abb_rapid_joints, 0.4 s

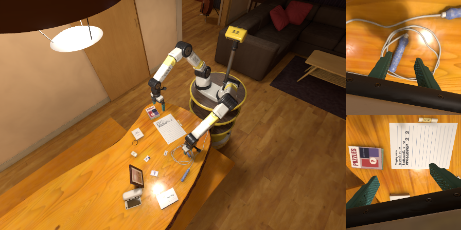R joints -4 29 -7 89 -7 61 0, 633 -199 1020, 0 0 -100, 0 100 0, 110. L joints 22 57 25 72 -26 57 -91, 715 214 837, -3 -14 -99, 99 -16 0, 50. Camera 1167 582 2104, -40 -46 -79, -70 71 -6
T_ROB_R: MoveAbsJ [-3.6,29.2,-7.1,89.3,-6.5,61.4,0.5], vmax, fine, tool0;
T_ROB_R: g_MoveTo 110.0;
T_ROB_L: MoveAbsJ [21.6,57.1,24.5,72.0,-26.2,57.4,-91.3], vmax, fine, tool0;
T_ROB_L: g_MoveTo 50.2;

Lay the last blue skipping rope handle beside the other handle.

T_ROB_L: MoveAbsJ [17.7,54.3,17.3,68.4,-21.0,56.6,-65.5], vmax, fine, tool0;
